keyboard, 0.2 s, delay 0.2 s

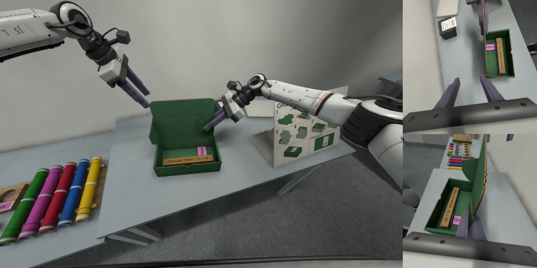R 23 417 429, -70 70 -9, -13 0 99, 9. L -217 290 457, 31 92 22, 22 16 -96, 61. Base. Camera 572, 0 74 68, 100 0 0

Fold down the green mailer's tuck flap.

R> x9 L> d39 r5 w2 j7
